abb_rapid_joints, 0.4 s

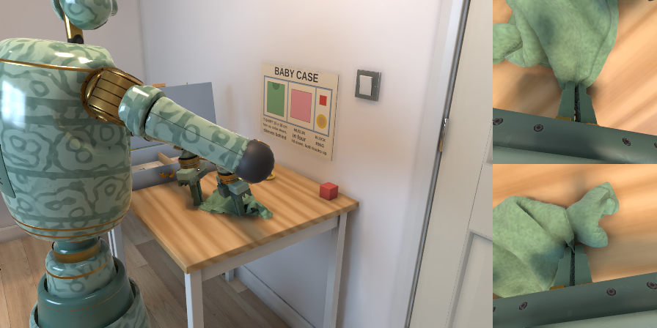R joints 64 50 -89 117 -163 88 54, 430 -210 19, 26 -1 -97, -10 -100 -1, 3. L joints 59 7 -85 97 78 -102 57, 371 -69 17, 8 -15 -98, -89 -46 0, 4. Torso joints 299. Base. Camera -266 -1053 592, 61 71 -36, 76 -65 0
T_ROB_R: MoveAbsJ [64.3,50.1,-88.8,117.4,-162.6,88.4,53.6], vmax, fine, tool0;
T_ROB_R: g_MoveTo 2.9;
T_ROB_L: MoveAbsJ [59.1,6.9,-85.1,97.2,78.4,-102.4,56.6], vmax, fine, tool0;
T_ROB_L: g_MoveTo 3.8;
Set_torso [299.5];
Set_base [0.0,0.0,0.0];

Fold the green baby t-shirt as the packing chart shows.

T_ROB_R: MoveAbsJ [65.1,51.6,-87.7,118.8,-160.1,88.4,52.6], vmax, fine, tool0;
T_ROB_R: g_MoveTo 0.5;
T_ROB_L: MoveAbsJ [60.5,7.4,-84.4,98.0,80.7,-103.3,55.0], vmax, fine, tool0;
T_ROB_L: g_MoveTo 0.0;
Set_base [-0.1,0.0,0.0];
